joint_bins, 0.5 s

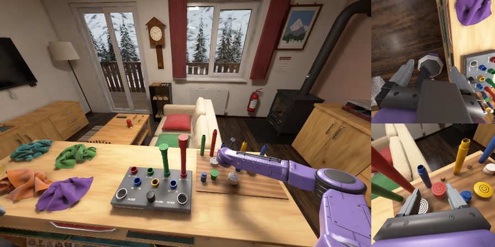R joints 80 65 81 103 3 83 72, 610 -415 128, 62 -48 -62, -61 -79 0, 64. L joints 167 94 41 110 -13 -160 137, 381 464 331, 0 0 -100, 72 -69 0, 94. Torso joints 774. Base. Camera 136 -23 711, 81 -22 -54, -26 -97 0

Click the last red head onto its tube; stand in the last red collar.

126 126 128 118 131 120 131 174 128 128 128 128 128 128 128 255 128 128 128 128
